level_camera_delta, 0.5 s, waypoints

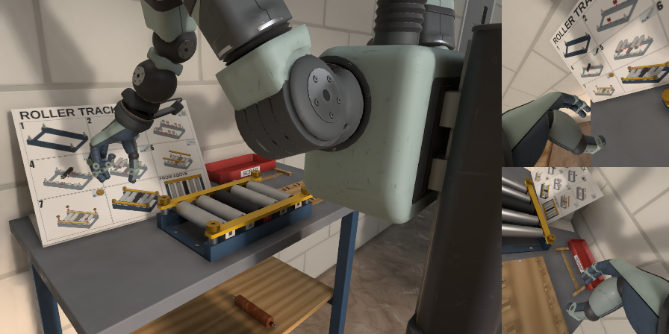R 204 186 1016, 0 100 -1, -93 1 36, 44, tips 12 11 105, 20 68 105, 6 68 105, -9 33 55. L -245 211 610, 2 100 0, 98 -2 -21, 44, tips 13 -11 104, 20 -68 105, 5 -68 105, -8 -33 56. Base. Camera 375, 1 29 96, 100 -2 0

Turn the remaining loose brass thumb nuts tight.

R501500500500500500501t500499500i500500500m500500500r500500500 L485488468500556501501t500500500i500500500m500500500r500500500 B500500500
